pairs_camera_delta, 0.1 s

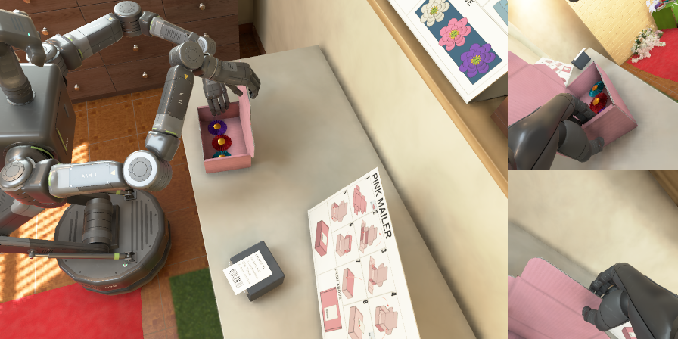R -25 -234 1084, 26 47 84, 95 -28 -13, 18, tips 15 29 124, 21 62 125, 4 61 125, -13 62 122, -27 65 109. L -143 -218 1341, 13 68 72, -21 -69 69, 18, tips 15 -29 124, 21 -62 125, 4 -61 125, -12 -61 122, -27 -64 109. Base. Camera 1878, 1 -53 -85

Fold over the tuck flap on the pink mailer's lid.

R: position x=+0 y=+0 z=+0 rotation rx=-0.1 ry=+0.1 rz=+0.3 grip=-8 thumb thumb_x=+0 thumb_y=+3 thumb_z=+0 index index_x=+0 index_y=-5 index_z=+0 middle middle_x=+0 middle_y=-5 middle_z=+0 ring ring_x=+0 ring_y=-6 ring_z=+0 little little_x=+0 little_y=-4 little_z=+0 | L: position x=+0 y=+0 z=+0 grip=-8 thumb thumb_x=+0 thumb_y=-4 thumb_z=+0 index index_x=+0 index_y=+5 index_z=+0 middle middle_x=+0 middle_y=+5 middle_z=+0 ring ring_x=+0 ring_y=+6 ring_z=+0 little little_x=+0 little_y=+5 little_z=+0 | base forward=+0 left=+0 turn_left=+0.0
